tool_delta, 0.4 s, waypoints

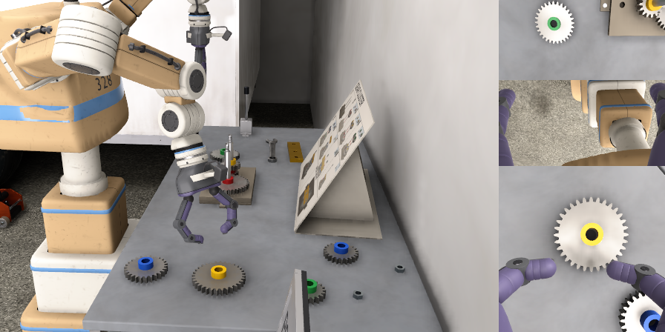R -65 491 882, 25 93 -28, -75 1 -66, 43, tips 0 -30 130, 0 29 130. L -133 308 1465, 0 100 0, -3 0 -100, 126, tips 0 75 146, 0 -74 147. Base. Camera 562, 0 36 93, 100 -1 0

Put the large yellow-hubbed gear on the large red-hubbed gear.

R500500500500500500499t500499501i500500500 L500499500500500500500 B528479483
